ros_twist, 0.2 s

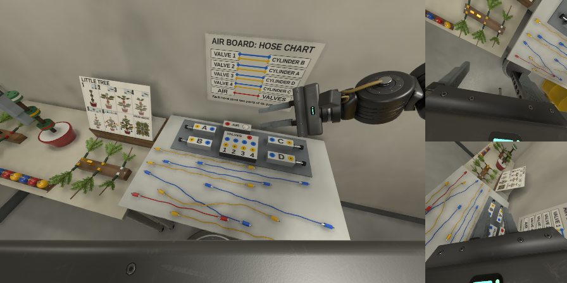R 418 -142 371, 29 81 -50, 67 20 71, 27. L 378 497 405, 0 0 -100, 0 -100 0, 110. Base. Head 0 53. Camera 126 -3 650, 61 0 -80, 0 -100 0

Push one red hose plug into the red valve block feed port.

right_twist: {linear: {x: 0.059, y: -0.063, z: -0.030}, angular: {x: 0.88, y: 1.19, z: -0.71}}
right_gripper: {position: 0.027}
left_twist: {linear: {x: 0.000, y: 0.000, z: 0.000}, angular: {x: 0.00, y: 0.00, z: 0.00}}
left_gripper: {position: 0.110}
cmd_vel: {linear: {x: 0.000, y: 0.000}, angular: {z: 0.00}}
head: {pan: 0.00, tilt: 0.00}
